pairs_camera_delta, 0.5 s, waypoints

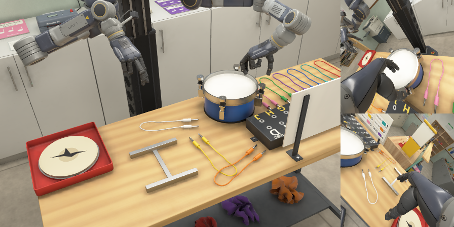R -125 -137 1235, 6 80 60, 64 42 -64, 96, tips 15 -12 123, 24 106 124, 6 106 125, -10 40 66, -21 40 59. L 329 -160 1325, 6 80 60, 95 13 -28, 67, tips 16 -6 124, 24 -87 126, 6 -88 126, -10 -41 60, -22 -40 55. Base. Camera 866, -6 -80 -60

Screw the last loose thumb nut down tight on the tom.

R: position x=+0 y=-1 z=+1 thumb thumb_x=+0 thumb_y=+0 thumb_z=+0 index index_x=+0 index_y=-1 index_z=+0 middle middle_x=+0 middle_y=+1 middle_z=+0 ring ring_x=+0 ring_y=+0 ring_z=-1 little little_x=+0 little_y=+0 little_z=+0 | L: position x=-57 y=-101 z=+54 rotation rx=-1.1 ry=-16.9 rz=-12.8 grip=+29 thumb thumb_x=+0 thumb_y=+18 thumb_z=-1 index index_x=+0 index_y=-19 index_z=-1 middle middle_x=+0 middle_y=-18 middle_z=+0 ring ring_x=+0 ring_y=+1 ring_z=+6 little little_x=+0 little_y=+0 little_z=+3 | base forward=+0 left=+0 turn_left=+0.0
